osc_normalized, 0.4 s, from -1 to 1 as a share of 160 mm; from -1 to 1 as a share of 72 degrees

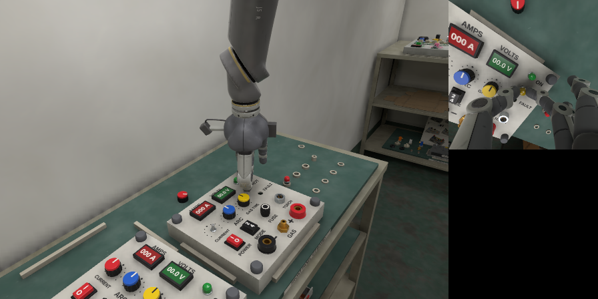R 559 19 82, 2 -5 -100, 51 -86 5, 10, tips 0 -19 175, 30 95 176, 0 14 178, -30 96 176. Base. Camera 179 510 501, 60 -65 -48, -75 -66 -5

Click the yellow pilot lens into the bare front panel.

[0.001, -0.002, -0.018, 0.000, 0.000, 0.000, 0.84, 0.000, -0.058, 0.018, 0.000, 0.000, 0.000, 0.000, 0.078, 0.026, 0.000, 0.000, 0.000, 0.000, 0.000, 0.000]
